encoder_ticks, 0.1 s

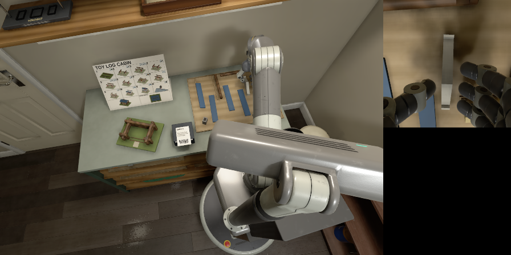R joints 14 53 -10 77 -6 59 59, 679 -235 80, 1 -1 -100, -20 -98 0, 31, tips 0 -28 175, 30 26 178, 0 26 178, -30 27 178. Torso joints 784. Base. Camera -70 266 1137, 45 -6 -89, -27 -96 -7
2211,2648,1932,2924,1985,2722,2717,31,0,-28,175,30,26,178,0,26,178,-30,27,178,784,0,0,2048

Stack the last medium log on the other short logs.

2211,2647,1931,2922,1983,2729,2715,32,0,-28,175,30,26,178,0,27,178,-30,27,178,784,0,0,2048
